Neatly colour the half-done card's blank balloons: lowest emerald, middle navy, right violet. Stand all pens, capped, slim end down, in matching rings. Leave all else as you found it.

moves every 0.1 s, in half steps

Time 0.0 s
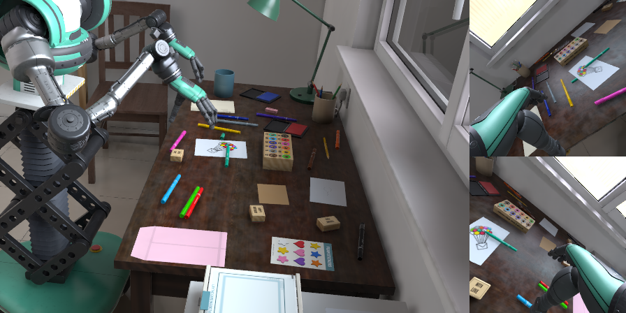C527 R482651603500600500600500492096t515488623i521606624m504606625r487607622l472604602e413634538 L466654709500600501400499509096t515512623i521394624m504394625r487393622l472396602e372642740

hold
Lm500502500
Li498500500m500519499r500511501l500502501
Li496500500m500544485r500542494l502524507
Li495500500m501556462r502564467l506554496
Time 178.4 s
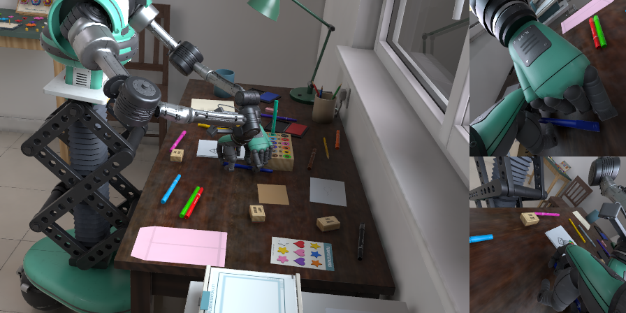C527 R508691612500600500462500593014t518527607i517568608m506543574r490540566l478539560e451620553 L529695619500600500462500592014t517474606i517433607m507456574r490460566l478461560e469636706

R497500500
hold
hold
hold
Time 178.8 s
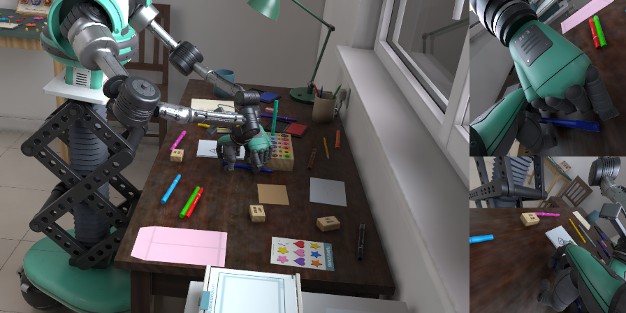C527 R508691612500600500462500593014t518527607i517568608m506543574r490540566l478539560e451620553 L529695619500600500462500592014t517474606i517433607m507456574r490460566l478461560e469636706

L500482500
L498464501
L498450501502502499500
L495448506502506496500
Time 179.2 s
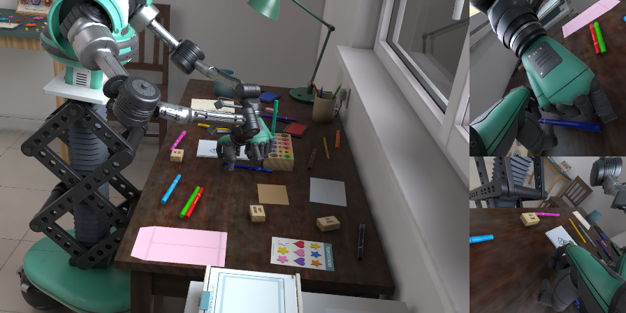C527 R508691612500600500462500593014t518527607i517568608m506543574r490540566l478539560e451620553 L529688619501600500463500593014t517474606i517433607m507456574r490460566l478461560e470635708

L486440522505514494500
L477436543506522491500
L468438565507524493500
R498496501 L462446581508524494500
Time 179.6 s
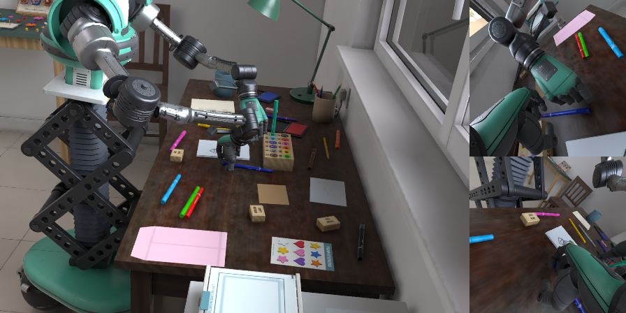C527 R508691612500600500462500593014t518527607i517568608m506543574r490540566l478539560e451620553 L524675629508600504476498597014t517474606i517433607m507456574r490460566l478461560e471634718

R498488501 L458452589508522497500e495486590
R500476500500502500500 L456458590507520500500
R504468502497508500500 L456462593507520503500
R507466510496518498500 L455466596505518504500
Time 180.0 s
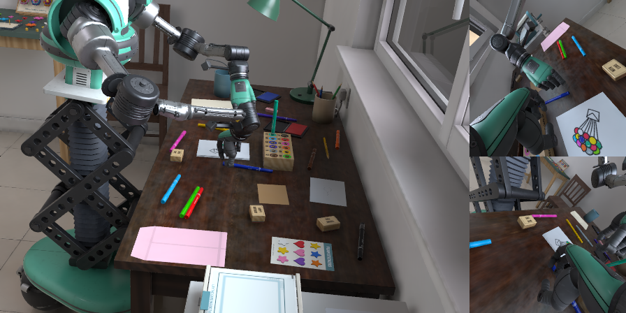C527 R508687612500600499466501594014t518527607i517568608m506543574r490540566l478539560e450618552 L515667648511599507490494599014t517474606i517433607m507456574r490460566l478461560e469631736

R512470521495526496500 L458464596503518505500
R515478528496532498500 L455466596502516506500
R517486537497536500500 L455468596503516508500
R516492540499538498500 L457470597503516508500
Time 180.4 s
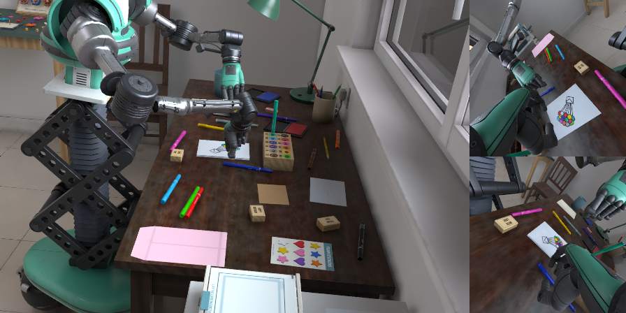C527 R512683618501600496488504599014t518527607i517568608m506543574r490540566l478539560e450617550 L506660667509599507502493600014t517474606i517433607m507456574r490460566l478461560e462628753

R512498538502536499500e500496497 L458468596500516507500
R508504531504534499500 L458468596499514508500
R504510519506532501500 L458466596497514510500
R500516510506526501500 L460466595497514510500
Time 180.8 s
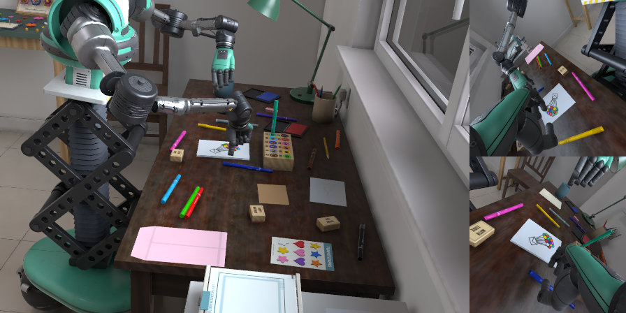C527 R513684624499600499512501599014t518527607i517568608m506543574r490540566l478539560e449617550 L498653686506600505512495599014t517474606i517433607m507456574r490460566l478461560e451621768

R498520504 L461466590497514510500
R498520501502506499500 L465468579495512511500
R500514500 L474474563494510509500
L481482546496508508500
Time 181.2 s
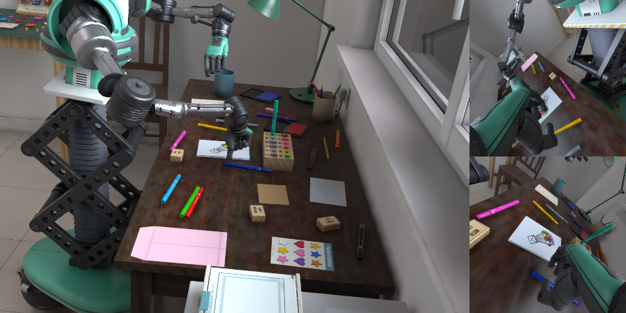C527 R513687624500600500516500599014t518527607i517568608m506543574r490540566l478539560e448618550 L491647700501600501521499598014t517474606i517433607m507456574r490460566l478461560e440611779

L490490524498504504500
hold
hold
hold
R494508502
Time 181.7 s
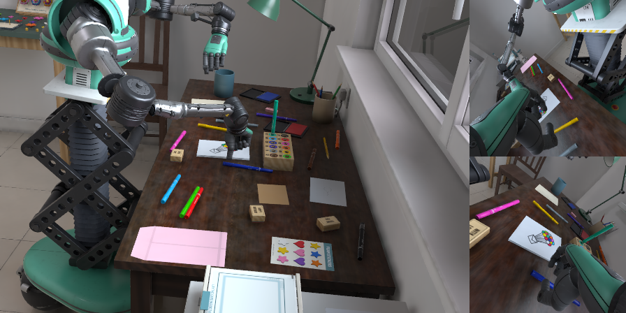C527 R513687624500600500516500599014t518527607i517568608m506543574r490540566l478539560e448618550 L490646702500600501522499598014t517474606i517433607m507456574r490460566l478461560e438609780

R490518503
R488528504500502500500
R490530503
R492530503
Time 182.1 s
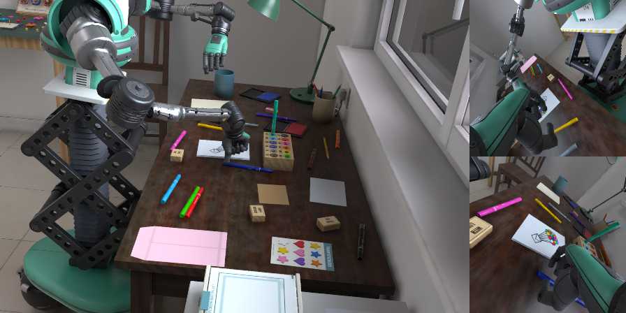C527 R511692625500600500517500599014t518527607i517568608m506543574r490540566l478539560e447620550 L490646702500600501522499598014t517474606i517433607m507456574r490460566l478461560e438609780

R496528501
R500520500
R500514500
R500508500
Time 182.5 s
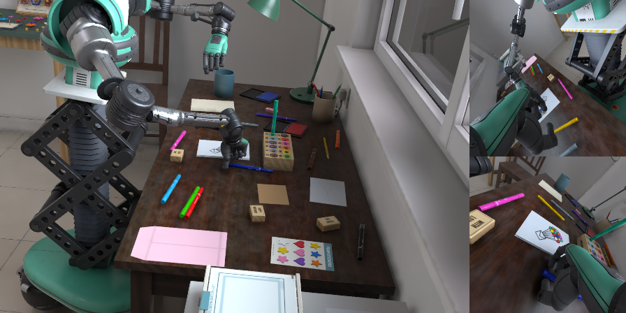C527 R510696625500600500517500599014t518527607i517568608m506543574r490540566l478539560e447622551 L490646702500600501522499598014t517474606i517433607m507456574r490460566l478461560e438609780

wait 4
Ri500499500
R500502500
hold
R500504500
hold
R499502498i499501500
hold
hold
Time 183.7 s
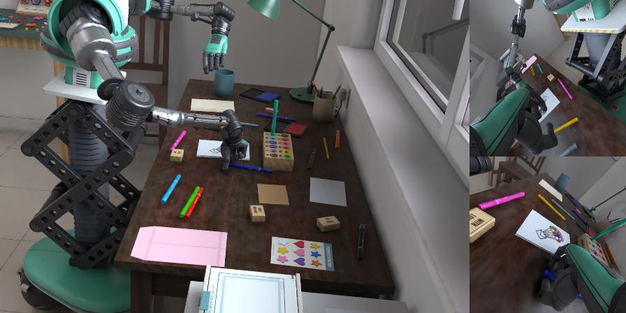C527 R510698625500600500517500599014t517526606i517567607m506543574r490540566l478539560e447622551 L490646702500600501522499598014t517474606i517433607m507456574r490460566l478461560e438609780

Rt499500500
Rt499499500
Ri499501501
R500500500
R500498500t500505500i500496501
Rt501505500
Ri501495500
Ri501495500
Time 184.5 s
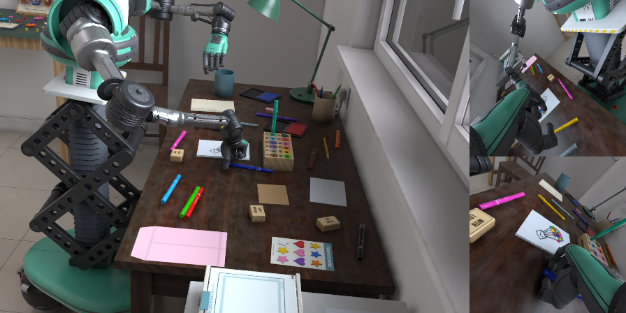C527 R510697625500600500517500599009t517530606i518564608m506543574r490540566l478539560e447622551 L490646702500600501522499598014t517474606i517433607m507456574r490460566l478461560e438609780

Rt500501500i501495500
Rt500501500i500495500
Rt500503500i500495500
Rt500503500i500495500
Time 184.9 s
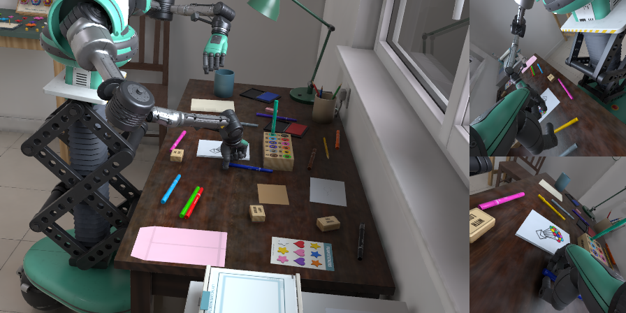C527 R510697625500600500517500599004t517532606i518558608m506543574r490540566l478539560e447622551 L490646702500600501522499598014t517474606i517433607m507456574r490460566l478461560e438609780

Rt500499500i500499500
Rt500499499i500500499r500500499l501500499
Rm500500499
Rt500502499i500499499
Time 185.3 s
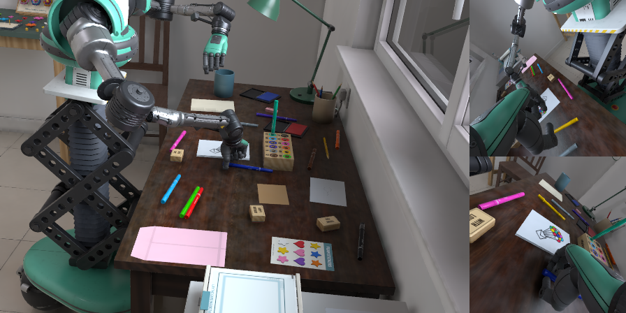C527 R510697625500600500517500599004t517531606i518558608m506543574r490540565l479539559e447622551 L490646702500600501522499598014t517474606i517433607m507456574r490460566l478461560e438609780

Ri500499500l500500499
Rm500500499r500500499
hold
R500488500499502498500
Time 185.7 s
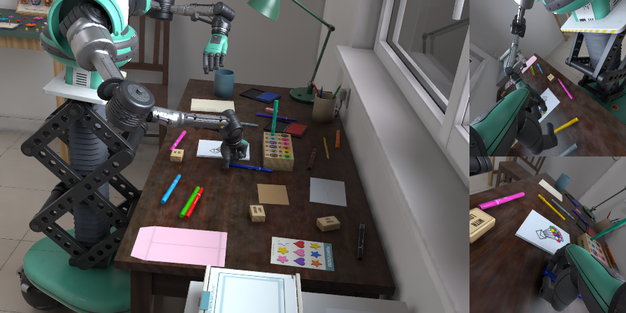C527 R510697625500600500517500599003t517533606i518558608m506543572r490540564l479539558e447622551 L490646702500600501522499598014t517474606i517433607m507456574r490460566l478461560e438609780

R500468500497502492500
R506446498498502487500
R513428498497500482500
R524420495496500481500
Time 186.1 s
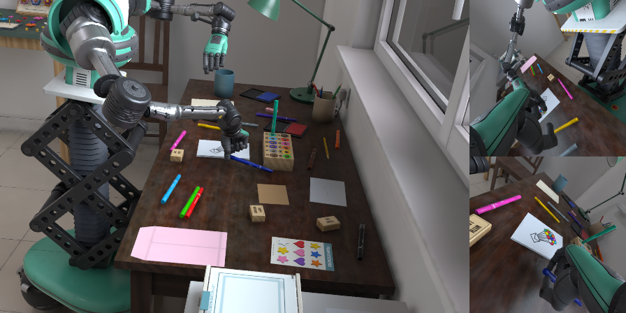C527 R512688624508600499518500598003t517533606i518558608m506543572r490540564l479539558e445618548 L490646702500600501522499598014t517474606i517433607m507456574r490460566l478461560e438609780

R533418494496500481500
R539422492496500483500
R539426492497500485500e508472494
R529424496497500482500e504470492
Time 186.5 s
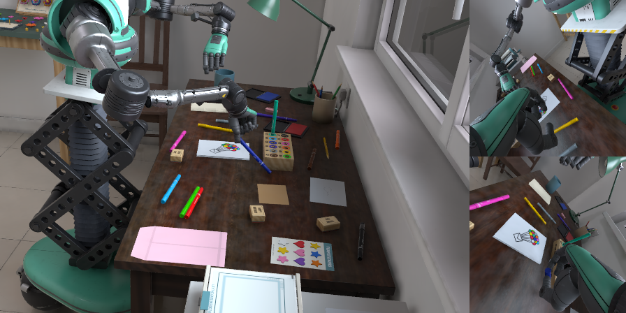C527 R519674623519598496518500598003t517533606i518558608m506543572r490540564l479539558e446613546 L490646702500600501522499598014t517474606i517433607m507456574r490460566l478461560e438609780

R513418498496500481500
R502422499497500482500
R499438498497500485500
R500462500
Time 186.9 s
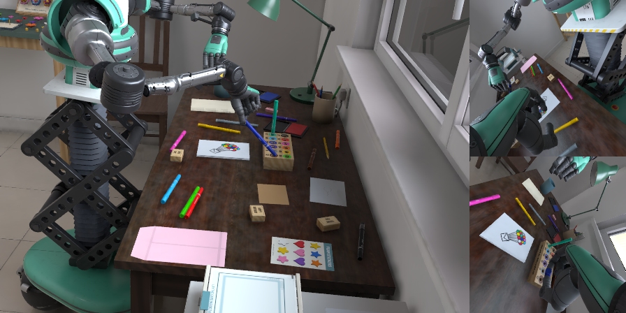C527 R522658623531595494518500598003t517533606i518558608m506543572r490540564l479539558e444608543 L490646702500600501522499598014t517474606i517433607m507456574r490460566l478461560e438609780

R501484502
R501496502500500500500
hold
hold
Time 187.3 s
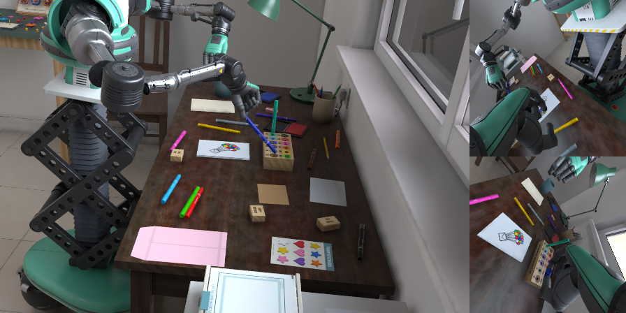C527 R522655623533594493518500598003t517533606i518558608m506543572r490540564l479539558e444607543 L490646702500600501522499598014t517474606i517433607m507456574r490460566l478461560e438609780

hold
hold
hold
hold
R500496500498500487500
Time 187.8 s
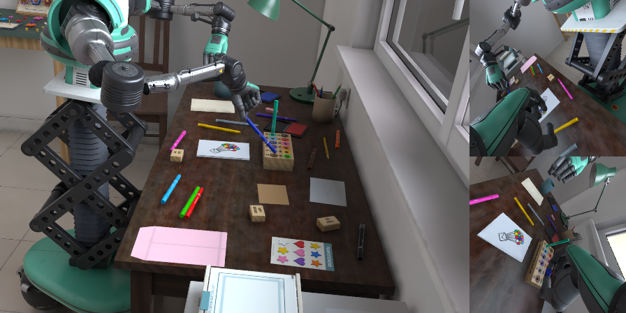C527 R522655623533594493518500598003t517533606i518558608m506543572r490540564l479539558e444607543 L490646702500600501522499598014t517474606i517433607m507456574r490460566l478461560e438609780

R497494500496500473500
R497494500493500466500
R497494500493500466500
R498494501493500466500
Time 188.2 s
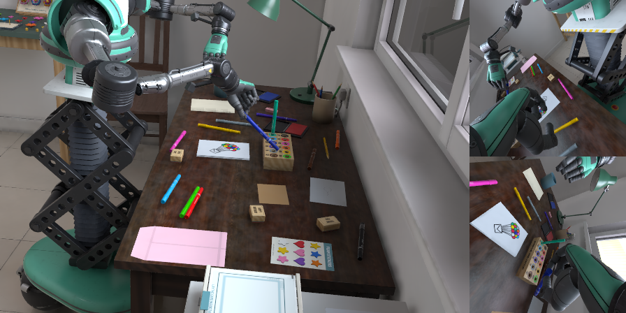C527 R522653622552585490518500598003t517533606i518558608m506543572r490540564l479539558e440607540 L490646702500600501522499598014t517474606i517433607m507456574r490460566l478461560e438609780

R498494501494500467500
R497494500494500467500
R497494500494500467500
R497494500493500466500
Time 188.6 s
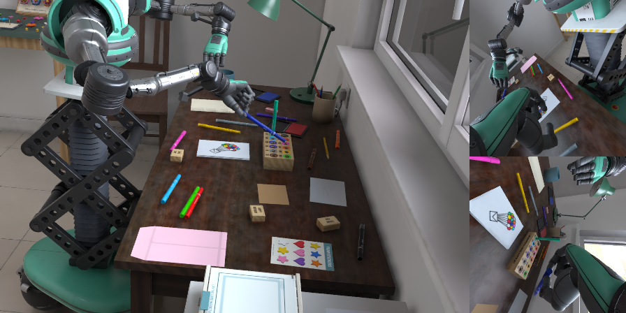C527 R523651622570570487518500598003t517533606i518558608m506543572r490540564l479539558e435608538 L490646702500600501522499598014t517474606i517433607m507456574r490460566l478461560e438609780

R500494500492500469500
R498496501495500479500
hold
R500498500
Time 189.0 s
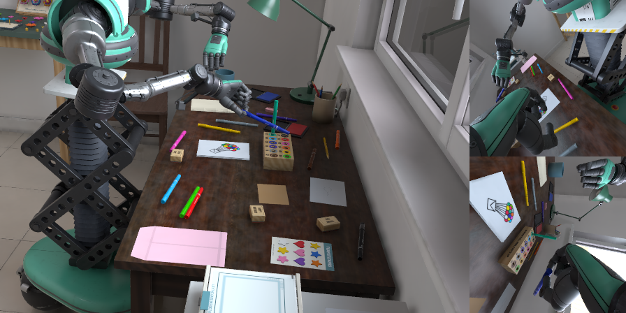C527 R523650622580559485518500598003t517533606i518558608m506543572r490540564l479539558e432610538 L490646702500600501522499598014t517474606i517433607m507456574r490460566l478461560e438609780

hold
hold
hold
R506492505503502508500t501502499i501496498
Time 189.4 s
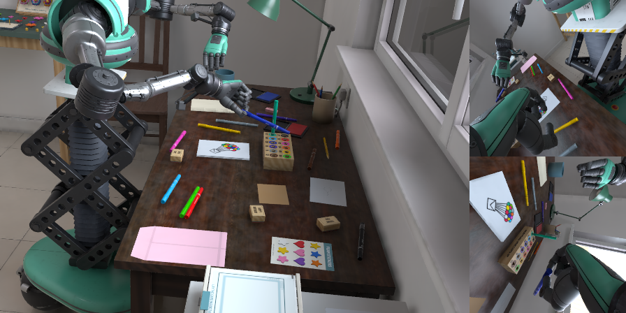C527 R523650622580559485519500598003t517533606i518558608m506543572r490540564l479539558e432610538 L490646702500600501522499598014t517474606i517433607m507456574r490460566l478461560e438609780

R513484511508504514500t501505498i502493496m500500498r500501498l500501498
R520474520512506523500t501509497i502490495m500500497r500500497
R524468527514508530500t500508496m500500497l501500498e553486519
R527464530516508533500t500509496i501490495m500500497r500500497l501501498e559486524
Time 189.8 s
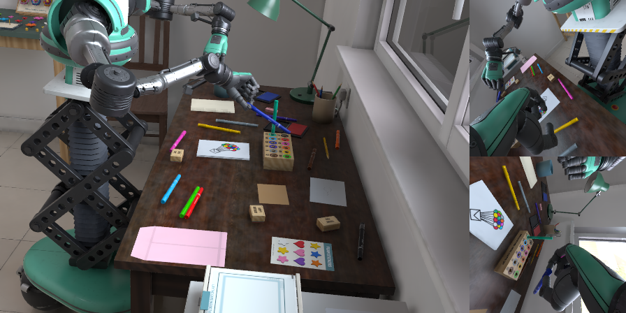C527 R527645627567573487524496597002t518533606i519557608m507543569r490540562l479540556e439609541 L490646702500600501522499598014t517474606i517433607m507456574r490460566l478461560e438609780

R528464529516508533500m500500497l501501498
R528464529516508533500i502490494m500500497r500500497l500500498
R528462529516510533500m500500497r499500497l500500498
R527464527517510534500
